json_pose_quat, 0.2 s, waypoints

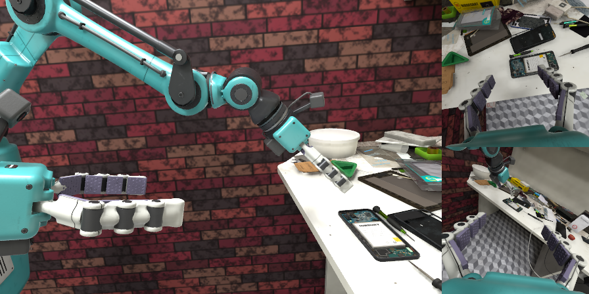R 550 -188 198, 84 45 -29, 50 -85 14, 116. L 843 49 105, 68 1 -73, 2 -100 0, 95. Camera 624 -467 332, -1 96 -28, 100 -1 -7
{"right": {"position": [0.550, -0.188, 0.198], "rotation": [0.102, -0.764, -0.250, -0.586], "gripper": 0.116}, "left": {"position": [0.843, 0.049, 0.105], "rotation": [0.004, -0.930, -0.007, -0.367], "gripper": 0.095}}

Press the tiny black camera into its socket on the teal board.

{"left": {"position": [0.838, 0.049, 0.110], "gripper": 0.116}}
